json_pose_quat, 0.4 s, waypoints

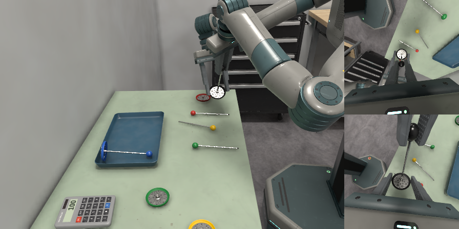R 553 153 109, -20 35 -91, 93 36 -7, 66. L 537 217 228, 12 -48 -87, 76 61 -24, 20. Camera 508 1147 609, 20 -83 -52, -98 -19 -7
{"right": {"position": [0.553, 0.153, 0.109], "rotation": [0.188, -0.560, -0.802, -0.087], "gripper": 0.066}, "left": {"position": [0.537, 0.217, 0.228], "rotation": [0.155, 0.393, 0.883, -0.203], "gripper": 0.020}}

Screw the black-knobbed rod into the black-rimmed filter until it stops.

{"right": {"position": [0.553, 0.153, 0.108], "rotation": [0.185, -0.563, -0.800, -0.089], "gripper": 0.057}, "left": {"position": [0.536, 0.217, 0.230], "rotation": [0.155, 0.393, 0.883, -0.206], "gripper": 0.036}}
